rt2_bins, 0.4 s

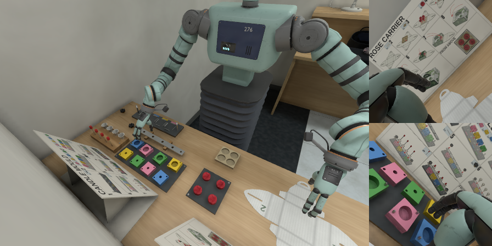R 461 -252 885, -1 -1 -100, 99 -10 -1, 65, tips 13 1 104, 18 79 105, 3 80 105. L 450 401 982, 0 0 -100, -100 0 0, 81, tips 13 10 103, 18 -89 104, 3 -89 105. Base. Camera 813 236 1467, -60 -43 -67, -56 83 -3

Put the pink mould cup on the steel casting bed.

0 156 146 107 129 128 124 115 128 141 128 128 119 128 128 124 128 128 129 128 128 128 128 0 128 128 128 128 128 128 128 128 128 128 128 128
